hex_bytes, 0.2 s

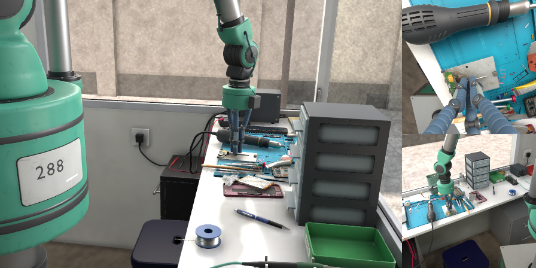R 118 402 1166, 0 100 0, 97 0 26, 7. Camera 431, 1 29 96, 100 -2 0

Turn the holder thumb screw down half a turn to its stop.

80080A7F5800800800FFF
